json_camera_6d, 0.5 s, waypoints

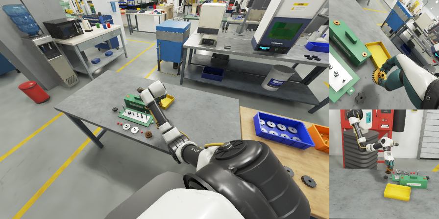R -42 -50 795, 0 68 74, 8 -73 68, 19, tips 16 29 124, 24 63 125, 7 63 125, -10 42 56, -22 42 51. Base. Head -36 47. Camera 708, 0 -68 -74
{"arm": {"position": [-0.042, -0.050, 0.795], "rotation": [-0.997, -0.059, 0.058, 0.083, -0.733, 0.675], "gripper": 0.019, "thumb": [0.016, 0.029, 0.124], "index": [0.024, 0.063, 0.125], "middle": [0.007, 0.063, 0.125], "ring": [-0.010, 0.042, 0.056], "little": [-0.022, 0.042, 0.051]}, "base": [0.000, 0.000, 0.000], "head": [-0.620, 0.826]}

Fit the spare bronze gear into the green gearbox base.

{"arm": {"position": [-0.041, -0.050, 0.794], "rotation": [-0.997, -0.059, 0.059, 0.083, -0.733, 0.675], "gripper": 0.004, "thumb": [0.016, 0.041, 0.120], "index": [0.023, 0.056, 0.123], "middle": [0.006, 0.056, 0.123], "ring": [-0.011, 0.041, 0.057], "little": [-0.021, 0.041, 0.051]}, "base": [0.050, 0.088, -0.122], "head": [-0.619, 0.826]}
